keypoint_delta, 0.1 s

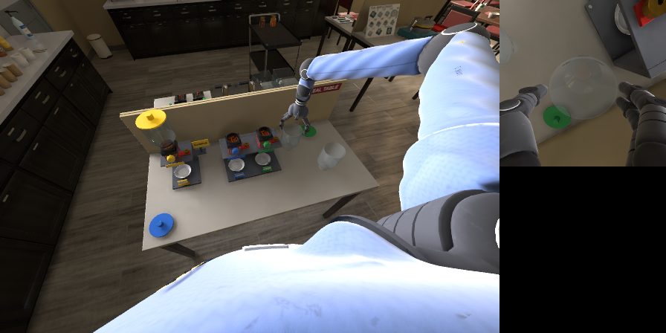R 272 739 781, 0 100 0, -93 0 36, 125, tips 0 -75 177, 15 72 178, -15 74 179. Base. Head -15 56. Camera 930, 0 83 55, 100 0 0

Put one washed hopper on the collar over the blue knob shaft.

R500512499479500509520500493t500505500i500489500m500489500 B500500500
